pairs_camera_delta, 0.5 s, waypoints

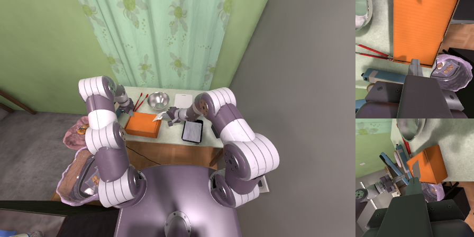R -89 -21 787, -73 0 68, 49 70 52, 0. L -333 -31 849, 1 55 83, -16 82 -55, 0. Base. Head 0 55. Camera 1571, 0 -57 -82

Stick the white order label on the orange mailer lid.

R: position x=-111 y=-11 z=+32 rotation rx=+2.0 ry=-8.4 rz=-7.2 grip=+1 | L: position x=+0 y=+0 z=+0 grip=+1 | base forward=+0 left=+0 turn_left=+0.0 | head pan=+0.1 tilt=-0.2
